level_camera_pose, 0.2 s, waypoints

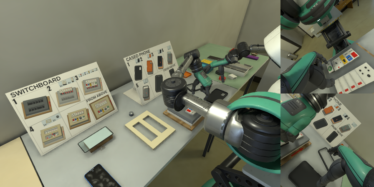R 431 509 870, 0 100 0, -83 0 56, 96, tips 15 -12 123, 21 106 124, 4 106 125, -13 107 122, -28 104 102. L 315 536 734, -4 100 4, -70 -6 71, 37, tips 15 -11 124, 15 -82 125, 6 -44 70, -10 -41 62, -22 -39 56. Camera 633, -1 58 82, 100 2 0
R608627468500600500417500556096t500500500i500500500m500500500r500500500l500500500 L579634433496600504430494571037t500500500i500500500m500500500r500500500l500500500

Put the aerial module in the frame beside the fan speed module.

L577636436493600506430491571037m500500503r500500502l501500501
